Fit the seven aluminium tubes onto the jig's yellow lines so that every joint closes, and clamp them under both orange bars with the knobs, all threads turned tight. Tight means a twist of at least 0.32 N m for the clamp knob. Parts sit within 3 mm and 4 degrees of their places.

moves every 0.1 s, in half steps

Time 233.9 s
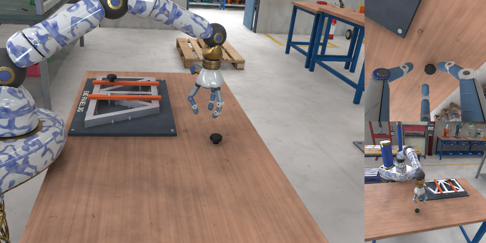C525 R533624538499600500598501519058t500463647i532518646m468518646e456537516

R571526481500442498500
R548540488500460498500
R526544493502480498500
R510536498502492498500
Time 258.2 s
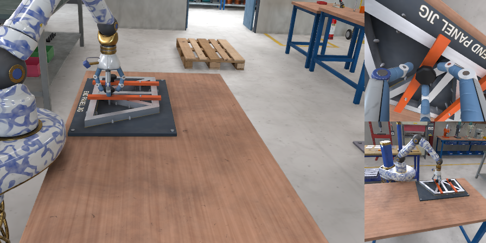C525 R439632599500600500479500598058t500464646i532518647m468519646e419519538

R500500498500388500500
R500500500500390500500
R500500500500390500500
R500500500500390500500
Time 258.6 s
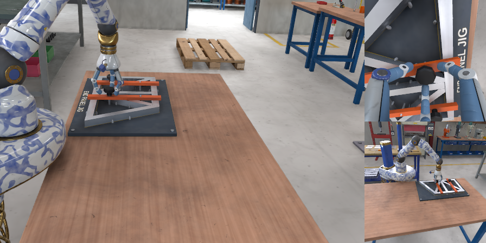C525 R439632599500600500412500548058t500464646i532518647m468519646e426520535

R500500500500390500500
R500498500502392500500
R500500498502408500500
R498500498500432500500
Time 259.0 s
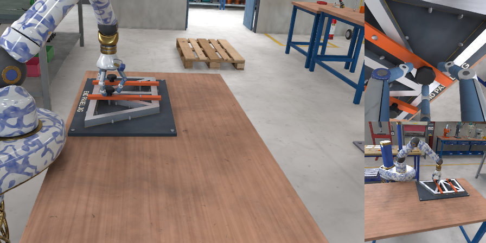C525 R439632599500600500404500472058t500464646i532518647m468519646e432522532

R498500500500462500500
hold
hold
Rt500502500i497498500m502498500
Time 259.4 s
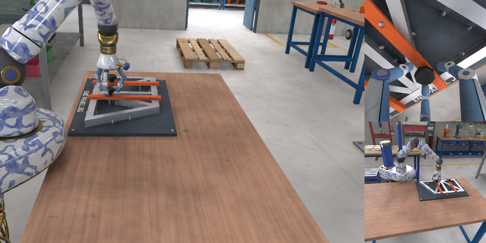C525 R439632599500600500410500456058t500464646i532518647m468519646e434523532

R500500500500502500500t500505500i496497500m504497500
Ri496497500
R500498500500504500500t500505500i495497500m504498500
R500498500500508500500t500505500i495498500m504498500
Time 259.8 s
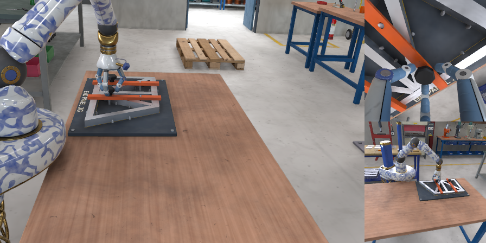C525 R439632599500600500410500457047t500469646i527515647m472516646e433523532

R500500500500510500500t500505500i495498500m504498500
R500500500500520500500t500502500i495497500m504498500
R500500500500534500500t500499500i498499500m504498500
R500500500500558500500t500507498i492496497m507495498
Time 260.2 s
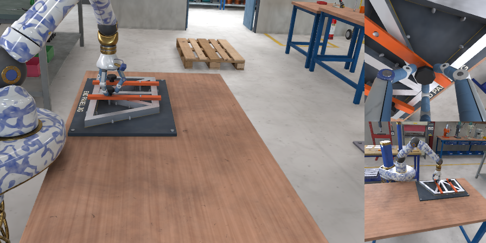C525 R439632599500600500402500479041t500471647i524513647m476515647e432522532

R500500500500578500500t500521491i476487486m522486488
R500500500500596500500t500532483i463480473m535479475
R500500500500608500500t500534481i460478469m538477470
R500498500500612500500
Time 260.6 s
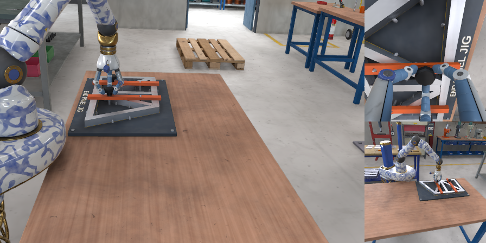C525 R439632599500600500414500552036t500475646i522512646m478515646e426520535

R500498500500612500500t500532482m537476471
R500498500500612502500
R500498500500614502500
R500498500500614500500
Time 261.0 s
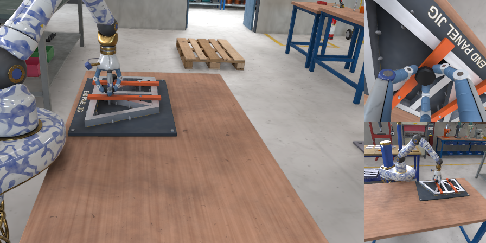C525 R439632599500600500484500599036t500475645i523512646m478514646e419519538

R502498500500612500500
R502498500500612502500
R502498500500612502500
R502498500500612500500
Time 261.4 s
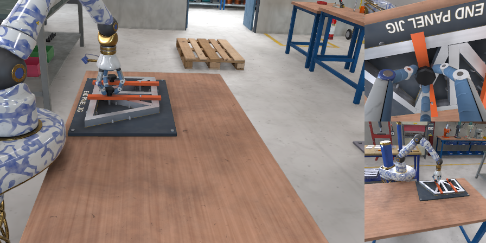C525 R439632599500600500556500583036t500474646i523512646m478514645e413519541

R502498500500612500500
R502498500500612500500i460480470m536475472
R502498500500612500500
R502498498500612500500
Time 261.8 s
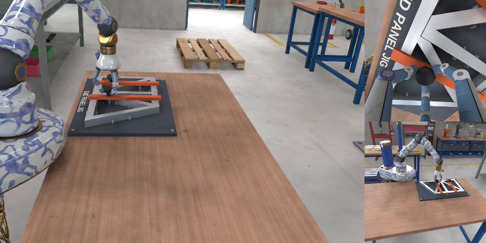C525 R439633599500600500600500500036t500474646i522512646m477514646e406519544

R502498498500614500500
R502498498500612500500
R502498498500612500500
R502498498500614500500
